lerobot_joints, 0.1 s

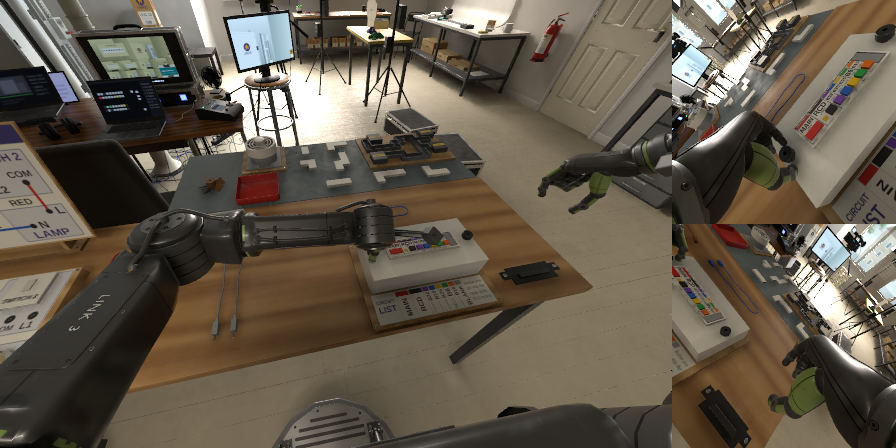R joints 94 89 -85 74 111 -70 -41, 430 -581 209, 0 1 -100, 92 40 1, 32, tips 15 14 124, 15 79 125, 7 43 74, -10 40 66, -22 39 60. L joints 78 -3 -91 91 42 -82 80, 442 -162 94, 0 -1 -100, -95 30 0, 19, tips 15 -23 124, 15 -71 125, 6 -43 74, -10 -40 66, -21 -40 59. Torso joints 450. Camera 102 -18 569, 68 -11 -73, -16 -99 0
{"right_j1.pos": 94.1, "right_j2.pos": 89.2, "right_j3.pos": -84.7, "right_j4.pos": 73.8, "right_j5.pos": 111.4, "right_j6.pos": -70.0, "right_j7.pos": -41.3, "right_grip.pos": 33, "right_thumb_x.pos": 14.7, "right_thumb_y.pos": 14.0, "right_thumb_z.pos": 123.8, "right_index_x.pos": 15.2, "right_index_y.pos": 78.9, "right_index_z.pos": 125.2, "right_middle_x.pos": 6.6, "right_middle_y.pos": 43.2, "right_middle_z.pos": 73.7, "right_ring_x.pos": -10.1, "right_ring_y.pos": 40.0, "right_ring_z.pos": 66.0, "right_little_x.pos": -21.7, "right_little_y.pos": 39.4, "right_little_z.pos": 59.5, "left_j1.pos": 78.3, "left_j2.pos": -3.2, "left_j3.pos": -90.8, "left_j4.pos": 91.4, "left_j5.pos": 41.7, "left_j6.pos": -82.0, "left_j7.pos": 79.9, "left_grip.pos": 20, "left_thumb_x.pos": 14.7, "left_thumb_y.pos": -22.8, "left_thumb_z.pos": 124.1, "left_index_x.pos": 14.9, "left_index_y.pos": -71.0, "left_index_z.pos": 125.1, "left_middle_x.pos": 5.8, "left_middle_y.pos": -43.3, "left_middle_z.pos": 73.8, "left_ring_x.pos": -10.0, "left_ring_y.pos": -40.3, "left_ring_z.pos": 65.9, "left_little_x.pos": -21.1, "left_little_y.pos": -39.6, "left_little_z.pos": 59.2, "t1.pos": 449.5}

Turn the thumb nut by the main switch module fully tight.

{"right_j1.pos": 94.1, "right_j2.pos": 89.4, "right_j3.pos": -84.6, "right_j4.pos": 74.4, "right_j5.pos": 111.0, "right_j6.pos": -70.0, "right_j7.pos": -40.6, "right_grip.pos": 33, "right_thumb_x.pos": 14.6, "right_thumb_y.pos": 14.7, "right_thumb_z.pos": 124.7, "right_index_x.pos": 15.4, "right_index_y.pos": 79.1, "right_index_z.pos": 124.9, "right_middle_x.pos": 6.6, "right_middle_y.pos": 44.0, "right_middle_z.pos": 73.0, "right_ring_x.pos": -10.1, "right_ring_y.pos": 39.8, "right_ring_z.pos": 65.7, "right_little_x.pos": -21.8, "right_little_y.pos": 39.5, "right_little_z.pos": 59.0, "left_j1.pos": 78.0, "left_j2.pos": -5.3, "left_j3.pos": -90.6, "left_j4.pos": 89.7, "left_j5.pos": 41.0, "left_j6.pos": -86.5, "left_j7.pos": 84.5, "left_grip.pos": 20, "left_thumb_x.pos": 14.8, "left_thumb_y.pos": -22.5, "left_thumb_z.pos": 124.1, "left_index_x.pos": 14.6, "left_index_y.pos": -71.5, "left_index_z.pos": 124.9, "left_middle_x.pos": 5.7, "left_middle_y.pos": -43.4, "left_middle_z.pos": 74.0, "left_ring_x.pos": -10.0, "left_ring_y.pos": -40.4, "left_ring_z.pos": 65.6, "left_little_x.pos": -20.8, "left_little_y.pos": -39.6, "left_little_z.pos": 59.2, "t1.pos": 449.5}
